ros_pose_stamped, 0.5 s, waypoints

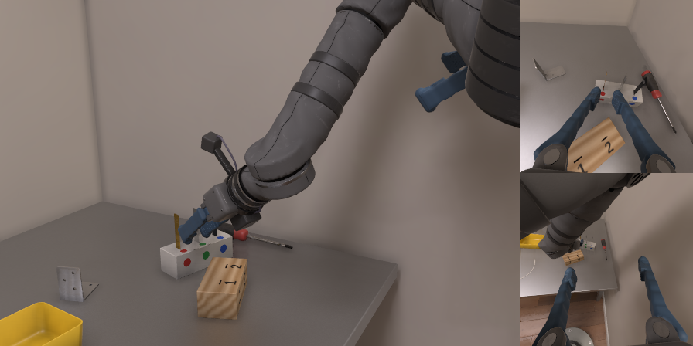R 376 248 356, 48 70 -53, 88 -39 28, 124. L 421 619 93, 50 61 -62, 78 -63 0, 24. Camera -380 412 431, 95 12 -28, 12 -99 0
right_pose: {position: {x: 0.3758, y: 0.2480, z: 0.3564}, orientation: {x: -0.694, y: -0.532, z: -0.462, w: 0.150}}
right_gripper: {position: 0.1240}
left_pose: {position: {x: 0.4205, y: 0.6186, z: 0.0928}, orientation: {x: -0.811, y: -0.387, z: -0.396, w: 0.188}}
left_gripper: {position: 0.0240}

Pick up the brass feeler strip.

right_pose: {position: {x: 0.3758, y: 0.2479, z: 0.3563}, orientation: {x: -0.694, y: -0.532, z: -0.462, w: 0.150}}
left_pose: {position: {x: 0.4419, y: 0.6550, z: 0.0698}, orientation: {x: -0.807, y: -0.386, z: -0.403, w: 0.192}}
